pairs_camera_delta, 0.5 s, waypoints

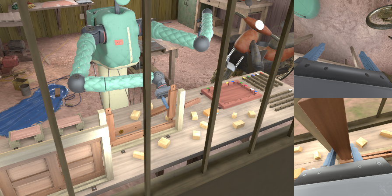R 146 46 1528, 38 84 -39, -90 23 -37, 43. L 522 -558 2288, 0 84 54, 86 -27 43, 110. Base. Camera 1038, 0 -84 -54

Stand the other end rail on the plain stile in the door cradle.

R: position x=+0 y=+9 z=+9 rotation rx=+0.1 ry=+0.2 rz=-0.3 grip=-10 | L: position x=+0 y=+0 z=+0 rotation rx=+0.0 ry=+0.0 rz=-0.1 | base forward=+0 left=+0 turn_left=+0.0
